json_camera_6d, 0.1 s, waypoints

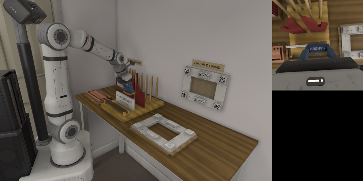R -46 -10 1097, 29 75 59, 66 29 -69, 55. Base. Camera 564, 2 -93 -36
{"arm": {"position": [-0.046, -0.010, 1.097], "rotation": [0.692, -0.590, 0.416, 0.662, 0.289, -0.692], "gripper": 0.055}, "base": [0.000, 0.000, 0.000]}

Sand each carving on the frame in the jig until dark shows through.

{"arm": {"position": [0.007, 0.015, 1.052], "rotation": [0.692, -0.590, 0.416, 0.660, 0.284, -0.695], "gripper": 0.046}, "base": [0.000, 0.000, 0.000]}
